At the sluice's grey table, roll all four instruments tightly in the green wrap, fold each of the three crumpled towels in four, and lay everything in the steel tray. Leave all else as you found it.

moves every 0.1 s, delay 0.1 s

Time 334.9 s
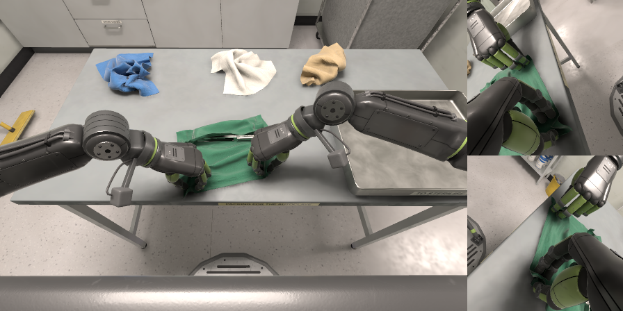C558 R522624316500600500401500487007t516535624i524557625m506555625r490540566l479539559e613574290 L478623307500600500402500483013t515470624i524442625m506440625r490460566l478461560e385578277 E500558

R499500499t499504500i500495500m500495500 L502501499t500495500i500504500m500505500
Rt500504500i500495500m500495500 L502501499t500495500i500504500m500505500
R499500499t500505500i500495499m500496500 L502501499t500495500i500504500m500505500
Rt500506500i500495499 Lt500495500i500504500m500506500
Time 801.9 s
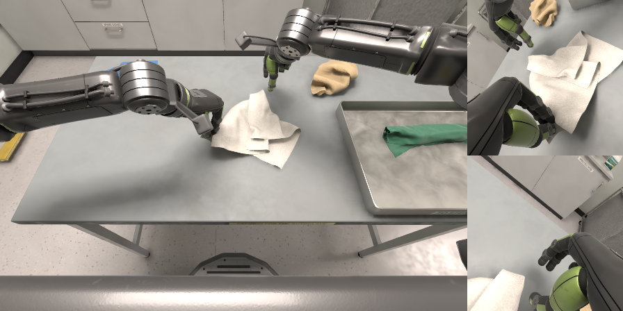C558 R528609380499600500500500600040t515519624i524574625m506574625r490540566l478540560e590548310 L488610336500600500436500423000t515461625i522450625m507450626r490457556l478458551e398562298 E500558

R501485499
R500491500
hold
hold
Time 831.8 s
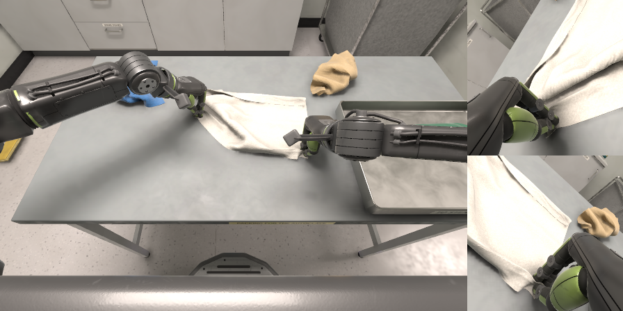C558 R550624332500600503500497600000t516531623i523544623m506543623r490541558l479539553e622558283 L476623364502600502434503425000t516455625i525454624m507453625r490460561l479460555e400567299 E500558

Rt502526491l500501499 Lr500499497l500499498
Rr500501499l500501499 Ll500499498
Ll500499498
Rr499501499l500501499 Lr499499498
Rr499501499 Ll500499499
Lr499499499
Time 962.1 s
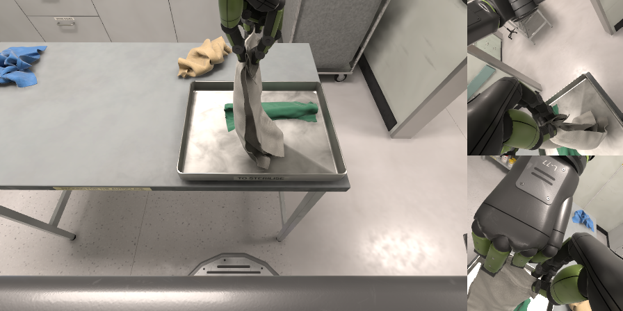C558 R508552345497599489400497499000t517535626i527548625m507551626r490543556l478542551e587534309 L507552328503599510400503497001t515463625i522447626m507447626r490457556l478458551e414526305 E500558

R481510499 L481509499
R482510499 L482510499
R482512499 L482512499
R483512499 L483512499
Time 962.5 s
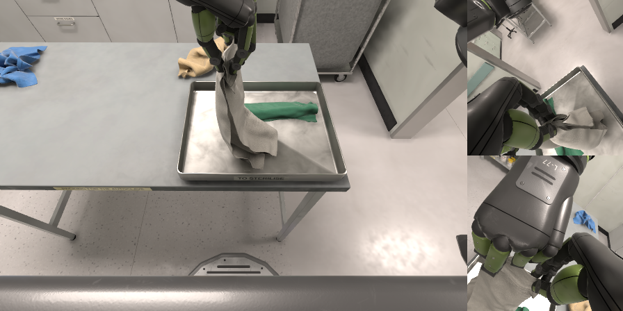C558 R500557345497599489400497499000t517535626i527548625m507551626r490543556l478542551e583535311 L499557328503599510400503497001t515463625i522447626m507447626r490457556l478458551e407530303 E500558

R484513499 L484513499
R484513499 L484513499e487508492
R484513499 L484513499e485507490
R484513500 L484513499
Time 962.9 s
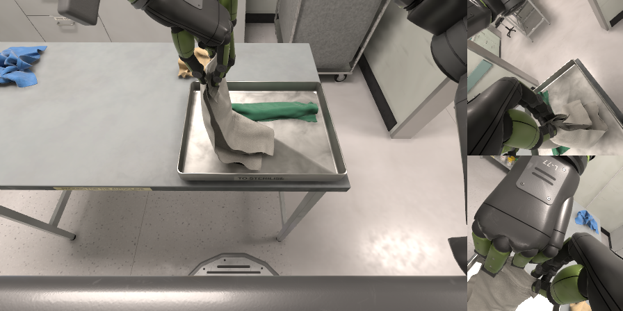C558 R492563345497599489400497499000t517535626i527548625m507551626r490543556l478542551e578537313 L492563328503599510400503497001t515463625i522447626m507447626r490457556l478458551e400535299 E500558

R485514499 L485514499
R485514499 L485514499
R486514499e489504503 L485515499
R486515499 L486515499
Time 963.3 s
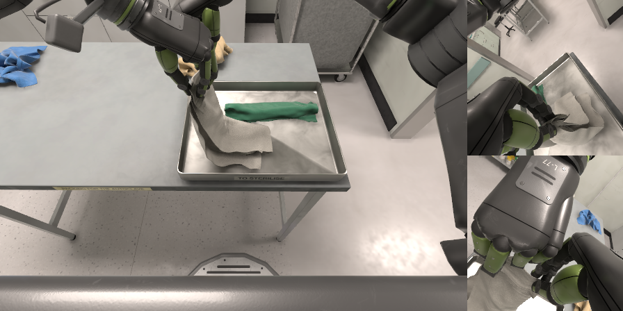C558 R485570345497599489400497499000t517535626i527548625m507551626r490543556l478542551e573540315 L485570328503599510400503497001t515463625i522447626m507447626r490457556l478458551e394539295 E500558

R486515499 L487515498
R487515500 L487514499
R489512500 L488513499
R491511499 L490511499
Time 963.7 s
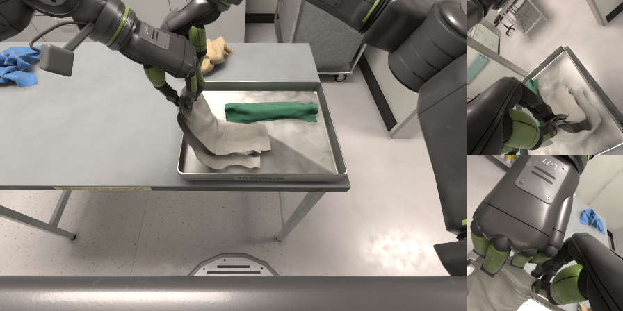C558 R480576345497599489400497499000t517535626i527548625m507551626r490543556l478542551e569543316 L479576328503599510400503497001t515463625i522447626m507447626r490457556l478458551e389543291 E500558

R494508499 L494507499
R497504499 L497504499
hold
hold
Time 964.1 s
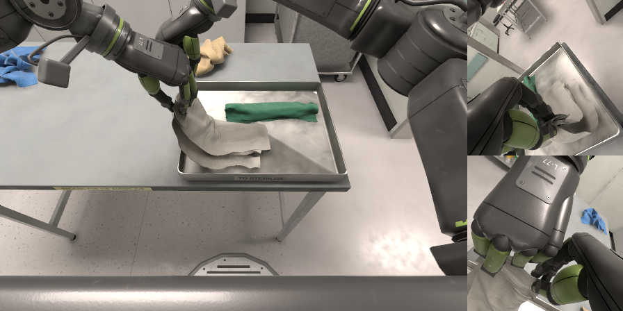C558 R476580345497599489400497499000t517535626i527548625m507551626r490543556l478542551e566545316 L476580328503599510400503497001t515463625i522447626m507447626r490457556l478458551e387545288 E500558

R501499499
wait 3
R502498499
R503498499 L502499498
hold
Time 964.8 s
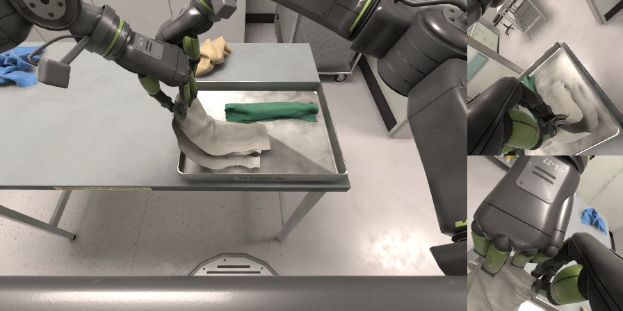C558 R476580345497599489400497499000t517535626i527548625m507551626r490543556l478542551e566545316 L476580328503599510400503497001t515463625i522447626m507447626r490457556l478458551e387545288 E500558

L502499499
hold
hold
R501501499 L501501499
R501504500 L501504499
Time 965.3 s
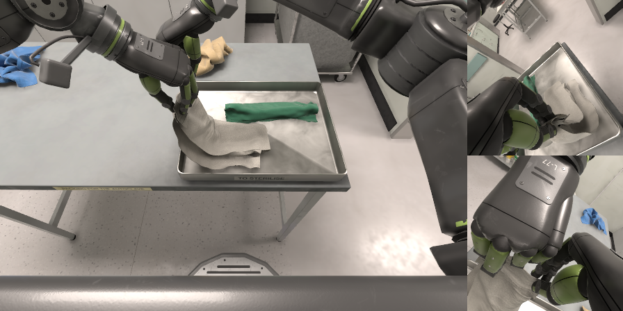C558 R477580345497599490400497499000t517535626i527548625m507551626r490543556l478542551e567545316 L476580328503599510400503497001t515463625i522447626m507447626r490457556l478458551e387545288 E500558

R501508501 L500508500
R501511501 L500511501
R502513502 L502514502
R504514502 L505514501
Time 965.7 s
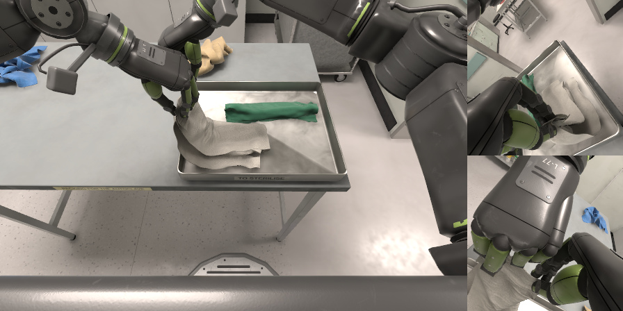C558 R477584346497599489400497499000t517535626i527548625m507551626r490543556l478542551e567547316 L476584328503599510400503497001t515463625i522447626m507447626r490457556l478458551e387547288 E500558

R509513501e507505500 L509513500e504503506
R514511500 L513511500e507501508
R517509499 L516509499
R517509499 L517509498
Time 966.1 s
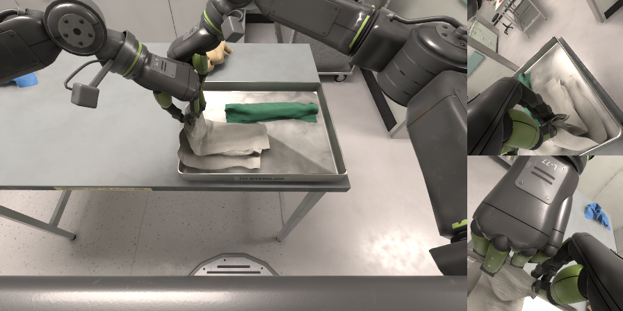C558 R480590347497599490400497499000t517535626i527548625m507551626r490543556l478542551e570550316 L479590329503599510400503497001t515463625i522447626m507447626r490457556l478458551e389549291 E500558

R517509499 L518509498
R517510500 L517510499
R517510499 L517511499
R517511499500500499500 L517511498
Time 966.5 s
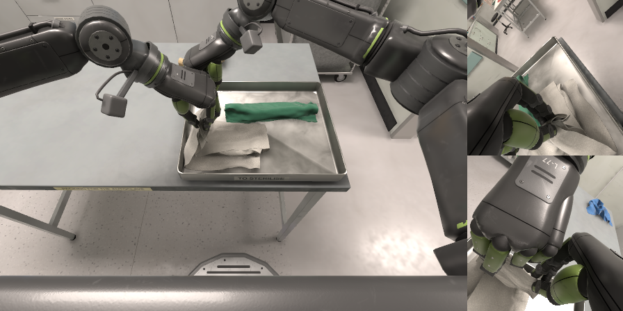C558 R487594347497599490400497499000t517535626i527548625m507551626r490543556l478542551e576554315 L486595329503599510400503497001t515463625i522447626m507447626r490457556l478458551e393550295 E500558

R517511499 L516511498
R516511499 L516511499
R516511499 L516512499
R516512500e512504496 L516512498e512503508
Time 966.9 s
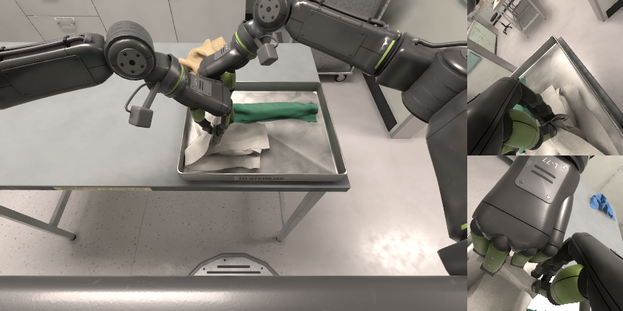C558 R494600347498599489400498499000t517535626i527548625m507551626r490543556l478542551e581557313 L493600329503599510400503497001t515463625i522447626m507447626r490457556l478458551e398553299 E500558

R515512500 L515512498
R515512499 L514512499
R515513499 L514513498
R515513499 L514513499
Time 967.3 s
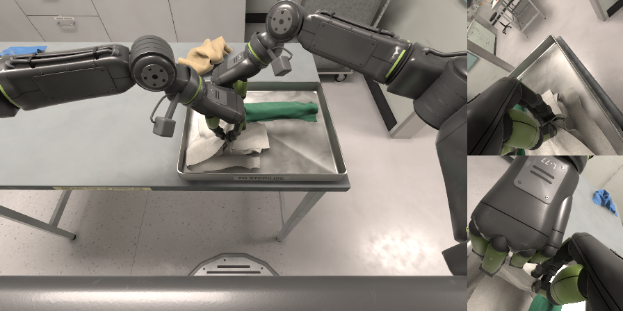C558 R500605347498599489400498499000t517535626i527548625m507551626r490543556l478542551e586559311 L500605329503599510400503497001t515463625i522447626m507447626r490457556l478458551e403554303 E500558

R514513499 L514513499
R513513500 L513513498
R511512500 L511512498
R510510499 L509510499
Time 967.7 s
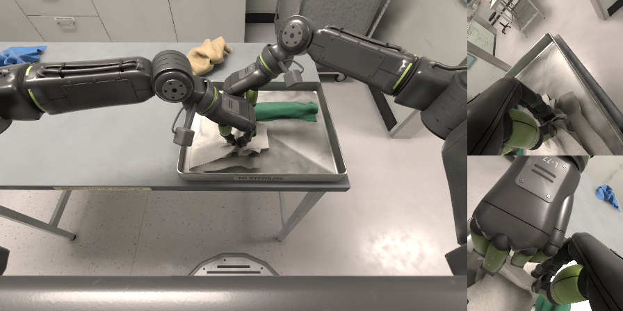C558 R506612347497599489400497499000t517535626i527548625m507551626r490543556l478542551e590562308 L506611329503599510400503497001t515463625i522447626m507447626r490457556l478458551e408558306 E500558

R507506499 L507507499
R504503499 L504504498
hold
R500500500 L500500499
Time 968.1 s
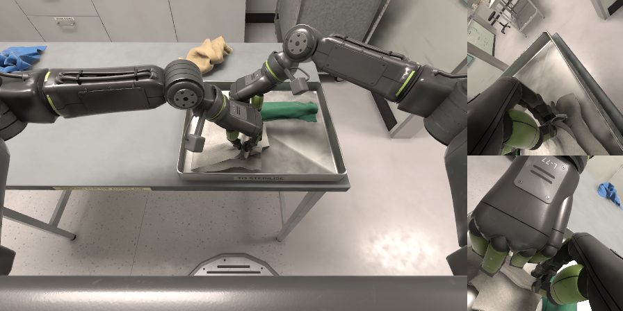C558 R509615346497599489400497499000t517535626i527548625m507551626r490543556l478542551e592564307 L509615329502599510400503497001t515463625i522447626m507447626r490457556l478458551e411560307 E500558

hold
R500499499
hold
R501499499500500499500 L500499498500500498500
R502498499500500497500 L501498498500500496500
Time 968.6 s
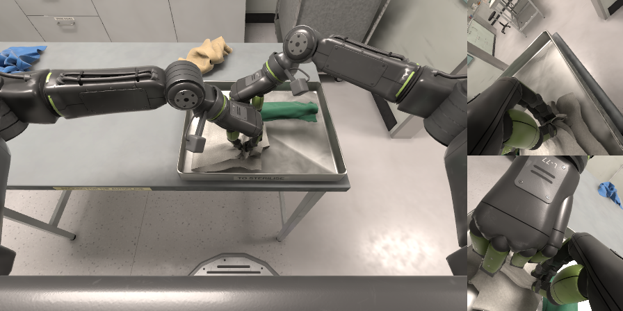C558 R509615347498599489400497499000t517535626i527548625m507551626r490543556l478542551e592564307 L509615329503599510400503497001t515463625i522447626m507447626r490457556l478458551e411560307 E500558

R503498499500500494500 L502498498500500494500
R503497499501500491500 L504498498500500491500
R504497498500500488500 L505498498500500489500
R505497498500500487500 L505498498500500487500
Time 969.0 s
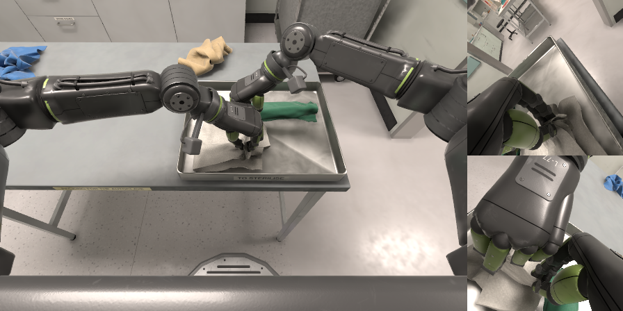C558 R511615346506599489400506499000t517535626i527548625m507551626r490543556l478542551e591562308 L510615329512599510401512497001t515463625i522447626m507447626r490457556l478458551e409563305 E500558

R505498498500500487500e488484507 L505499498501500486500e489513490
R504500498500500487500 L504500497500500487500
R503502499500500489500 L503502498500500489500
R501505499500499491500 L501505499500500491500
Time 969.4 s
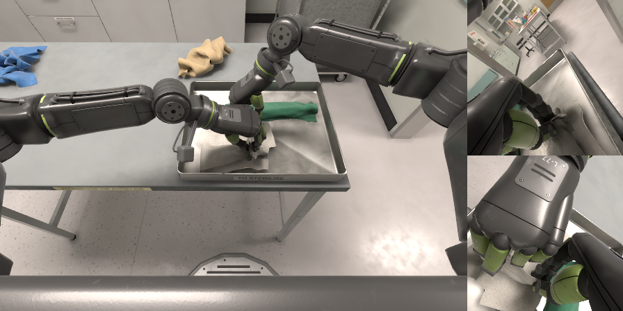C558 R514615346525596489403525500000t517535626i527548625m507550626r490543556l478542551e587556311 L513615328530595510405531498001t515463625i522447626m507447627r490457556l478458551e405569302 E500558

R500506499 L500507499
R499506499500500501500 L499507499500500501500
R499506499500500507500 L499506498500500507500
R499506499500500511500 L499506498500500511500
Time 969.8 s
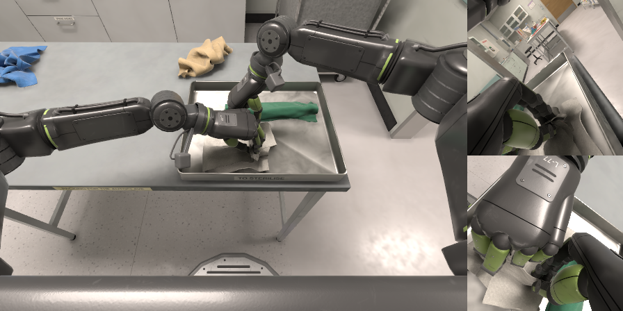C558 R514618346532594489405532499000t517535626i527548625m507550626r490543556l478542551e584556312 L514618328537592510407537498001t515463625i522447626m507447627r490457556l478458551e404573299 E500558

R500506499500500514500 L500505498500500514500
R500504500501500515500 L500506499500500516500
R501503500501500514500 L500505499500500515500
R501503500500500513500 L500503499500500513500
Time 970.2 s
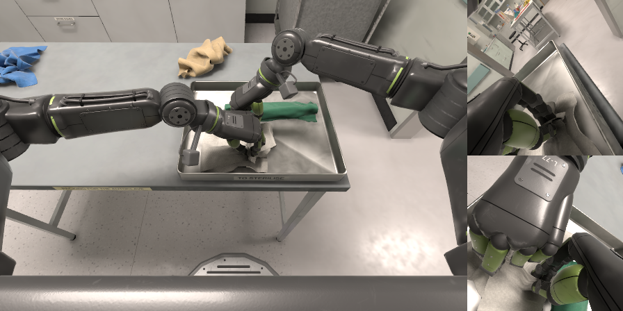C558 R513620346513599489401513499000t517535626i527548625m507550626r490543556l478542551e590562309 L512620328519598510402519498001t515463625i522447626m507447626r490457556l478458551e409568304 E500558

R501503500500500510500 L500502499500500510500
R501503500500500506500 L499502499500500507500
hold
hold
